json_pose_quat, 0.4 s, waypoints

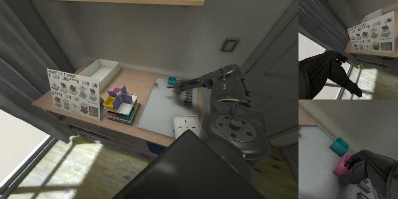R 474 -633 46, 13 -20 -97, 52 -82 24, 20, tips 13 23 105, 20 55 105, 5 55 105, -8 34 56, -18 33 50. L 504 263 368, 0 0 -100, -100 0 0, 81, tips 13 10 103, 18 -89 104, 3 -90 105, -11 -90 102, -24 -88 86. Base. Head -38 49. Camera 115 -49 645, 52 -40 -76, -61 -79 0
{"right": {"position": [0.474, -0.633, 0.046], "rotation": [0.117, 0.952, 0.279, 0.036], "gripper": 0.020, "thumb": [0.013, 0.023, 0.105], "index": [0.020, 0.055, 0.105], "middle": [0.005, 0.055, 0.105], "ring": [-0.008, 0.034, 0.056], "little": [-0.018, 0.033, 0.050]}, "left": {"position": [0.504, 0.263, 0.368], "rotation": [0.000, 0.707, -0.707, -0.001], "gripper": 0.081, "thumb": [0.013, 0.010, 0.103], "index": [0.018, -0.089, 0.104], "middle": [0.003, -0.090, 0.105], "ring": [-0.011, -0.090, 0.102], "little": [-0.024, -0.088, 0.086]}, "base": [0.000, 0.000, 0.000], "head": [-0.662, 0.854]}

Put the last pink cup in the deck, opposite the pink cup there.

{"right": {"position": [0.474, -0.632, 0.045], "gripper": 0.012, "thumb": [0.013, 0.028, 0.105], "index": [0.020, 0.051, 0.105], "middle": [0.005, 0.050, 0.105], "ring": [-0.008, 0.034, 0.055]}, "left": {"rotation": [0.001, 0.707, -0.707, -0.001]}, "head": [-0.660, 0.853]}
